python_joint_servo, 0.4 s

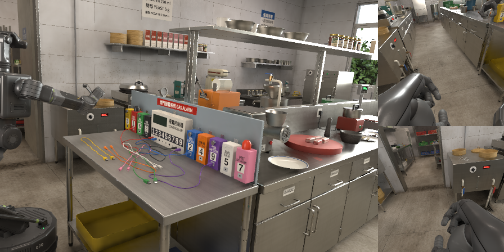R joints 73 16 -53 57 100 -72 -3, 576 14 132, -48 47 -74, 71 71 -1, 10, tips 18 29 106, 17 65 108, 7 43 74, -10 40 66, -21 40 59. L joints 2 64 33 65 100 -99 -37, 334 580 82, -16 -48 -86, -95 32 0, 10, tips 17 -29 106, 18 -65 107, 7 -43 74, -10 -40 66, -22 -39 60. Torso joints 248. Base. Camera -1034 -1684 526, 88 42 -21, 44 -90 6
right.servo_j([1.275, 0.277, -0.930, 0.987, 1.747, -1.253, -0.050])
right.gripper.move(0.010)
right.move_thumb(0.018, 0.029, 0.106)
right.move_index(0.017, 0.065, 0.108)
right.move_middle(0.007, 0.043, 0.074)
right.move_ring(-0.010, 0.040, 0.066)
right.move_little(-0.021, 0.040, 0.059)
left.servo_j([0.030, 1.115, 0.578, 1.137, 1.748, -1.724, -0.644])
left.gripper.move(0.010)
left.move_thumb(0.017, -0.029, 0.106)
left.move_index(0.018, -0.065, 0.107)
left.move_middle(0.007, -0.043, 0.074)
left.move_ring(-0.010, -0.040, 0.066)
left.move_little(-0.022, -0.039, 0.060)
torso.move(0.248)
base.move(0.000, 0.000, 0.000)

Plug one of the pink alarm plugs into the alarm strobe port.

right.servo_j([1.269, 0.292, -0.925, 1.006, 1.751, -1.254, -0.048])
right.move_thumb(0.017, 0.029, 0.107)
left.servo_j([0.008, 1.109, 0.605, 1.170, 1.746, -1.725, -0.625])
left.move_index(0.017, -0.065, 0.107)
left.move_middle(0.006, -0.043, 0.075)
left.move_little(-0.020, -0.039, 0.059)
base.move(-0.023, -0.042, -0.039)
